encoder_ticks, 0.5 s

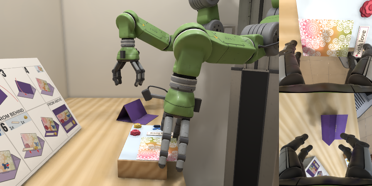R joints -3 -16 70 59 119 149 -8, 490 -177 155, 0 0 -100, -64 77 0, 86, tips 18 -54 147, 18 48 147, -18 47 147, -18 -47 147. L joints 10 -10 64 39 39 -104 82, 547 254 47, 15 -9 -98, -50 -87 0, 126, tips 18 99 131, 18 -82 143, -18 -80 144, -18 73 147. Torso joints 763. Base. Camera 807 667 274, -39 -90 -18, -92 40 -1
2016,1871,2849,2714,3404,3743,1960,86,18,-54,147,18,48,147,-18,47,147,-18,-47,147,2167,1936,2775,2494,2492,870,2981,126,18,99,131,18,-82,143,-18,-80,144,-18,73,147,763,0,0,2048

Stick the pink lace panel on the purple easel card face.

2016,1871,2850,2713,3403,3743,1960,49,18,-37,147,18,25,147,-18,24,147,-18,-25,147,2158,1958,2763,2481,2487,878,2986,126,18,98,131,18,-83,143,-18,-80,143,-18,75,147,763,0,0,2048
